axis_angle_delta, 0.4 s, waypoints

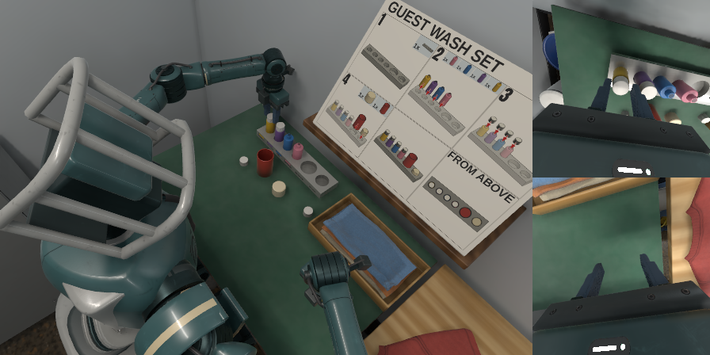R 328 -274 122, 17 0 -99, 0 -100 0, 64. L 607 271 98, 1 -1 -100, -1 -100 1, 35. Base. Camera 41 -383 939, 38 45 -81, 79 -61 4

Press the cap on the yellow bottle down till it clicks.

left position: 0.0 0.0 1.4
base: 0.0 0.0 0.0
